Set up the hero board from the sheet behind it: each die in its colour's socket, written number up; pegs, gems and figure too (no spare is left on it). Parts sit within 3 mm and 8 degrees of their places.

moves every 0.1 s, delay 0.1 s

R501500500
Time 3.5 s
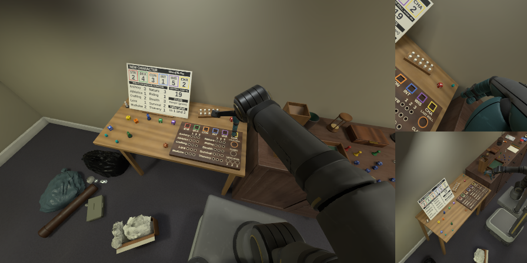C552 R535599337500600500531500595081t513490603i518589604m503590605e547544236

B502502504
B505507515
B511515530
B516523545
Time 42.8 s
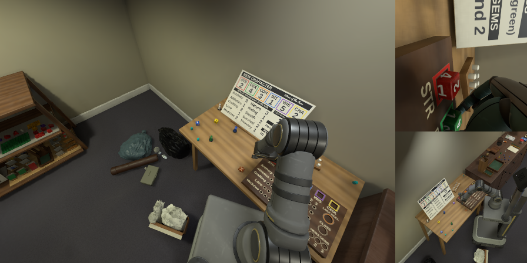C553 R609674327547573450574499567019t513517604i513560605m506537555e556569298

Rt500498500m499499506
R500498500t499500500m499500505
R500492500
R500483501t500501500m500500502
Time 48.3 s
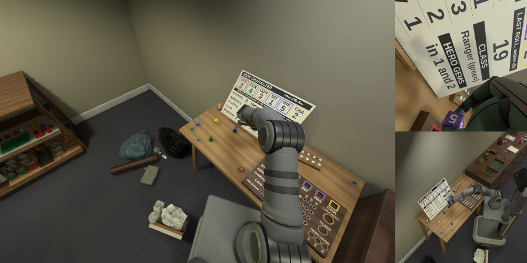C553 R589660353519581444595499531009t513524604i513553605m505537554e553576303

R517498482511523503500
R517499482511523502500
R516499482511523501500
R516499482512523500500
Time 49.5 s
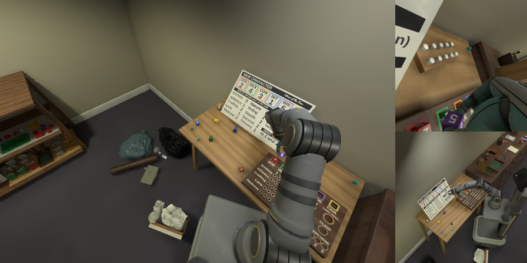C553 R603659336492597479590498456010t513524604i513553605m505537553e562568295

R514499482510522494500
R514499482509522493500
R514499482509523492500
R513500482508522492500
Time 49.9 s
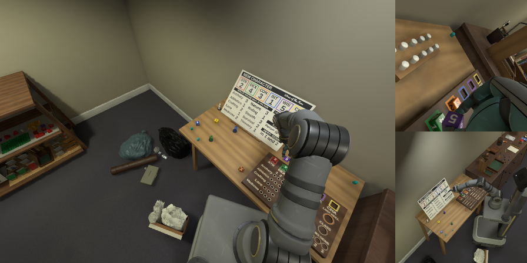C553 R608659331495600491576498435010t513524604i513553605m505537553e563566293

R513500482508522491500
R513500482507522491500
R513499482507523490500
R513500482506523490500
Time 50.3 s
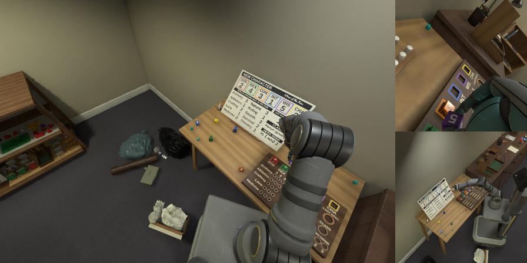C553 R612659325504600500557498418010t513524604i513553605m505537553e563564292

R513500483505522489500
R513500483504522489500
R513500483504522489500
R513500483503522489500e505503501
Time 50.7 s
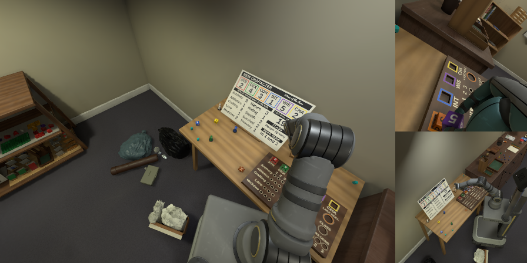C553 R617659320517599503534497406010t513524604i513553605m505537553e563565292

R512500484503522489500
R512500484502522488500
R512500484501522488500
R513500484500522488500
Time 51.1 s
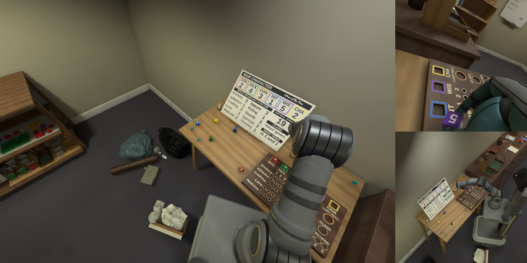C553 R621659315530595500510497401010t513524604i513553605m505537553e564566293

R513500484499522488500
R513501484499523489500e496516515
R513501485498522489500e488521521
R513501485497522489500e483527525
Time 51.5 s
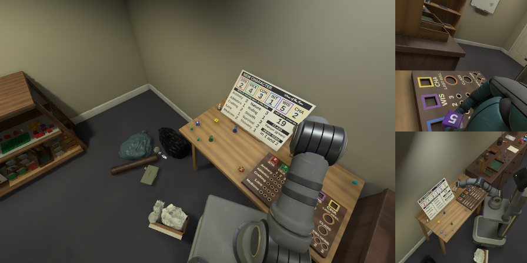C553 R625660309541591490484497401010t513524604i513553605m505537553e564571297

R513500485496522488500e484532526
R514500485496522488500e487536524
R514500486495522488500e491541523
R514500486495522489500e496544520
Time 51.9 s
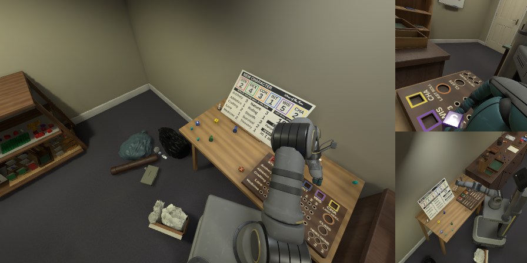C553 R630660303548584475459496409010t513524604i513553605m505537553e560582305

R514501486494522490500e500549518
R514504486494522490500e505555515
R515508486493521491500e511559510
R513514488493519492500e514563505
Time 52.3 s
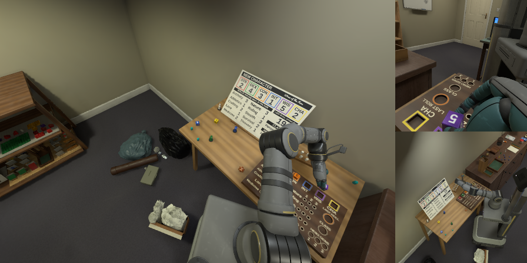C553 R635660298549576457437496422010t513524604i513553605m505537553e560599310

R511522490494516494500
R507527493496511496500e514557496
R504526496t500509498i502490497e509544495
R502520498e503529496
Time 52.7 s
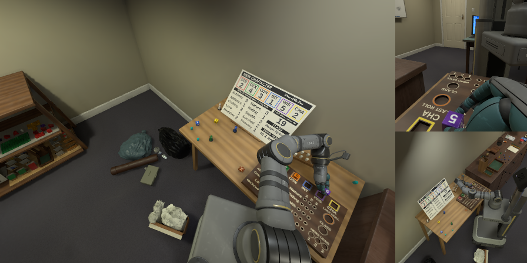C553 R637667295545571446426496433010t513524604i513553605m505537553e565617310

R500511499
hold
hold
hold
